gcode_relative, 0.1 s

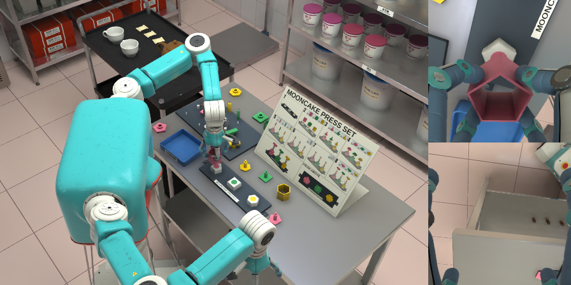R 431 -391 214, 0 0 -100, 0 100 0, 126, tips 0 -73 123, 72 0 123, 0 72 123, -72 0 123. L 350 172 101, 0 1 -100, 20 -98 0, 44, tips 0 27 123, 27 0 122, 0 -30 123, -30 0 122. Base. Camera 313 -1009 1339, 2 71 -71, 100 -4 -1

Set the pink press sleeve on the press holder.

T2 G91 G1 X1.2 Y-0.7 Z-5.6 A0.0 B0.0 C0.0 S28.4
T2 M100 (ring) 1.0 0.0 -0.2
